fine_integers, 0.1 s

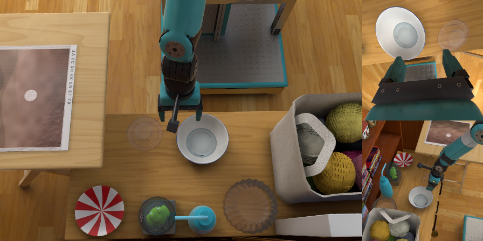R 625 -203 642, 25 0 -97, 0 -100 0, 83. Camera 922 -211 1483, -31 1 -95, 2 100 0
62456,-20301,64232,-31134,-59,-3948,8300

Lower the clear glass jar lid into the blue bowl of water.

62705,-24510,61401,-31011,-63,-4898,8300
